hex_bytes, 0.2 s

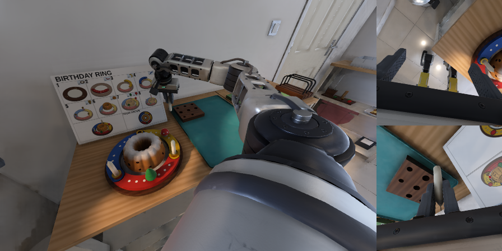R -94 312 567, 5 95 30, -99 0 16, 14. L -398 203 88, 0 100 0, 58 0 81, 110. Base. Head -54 40. Camera 438, 0 64 77, 100 0 0

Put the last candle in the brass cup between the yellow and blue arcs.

9ED93F758800800800EB3800800800800800800000800800800800800
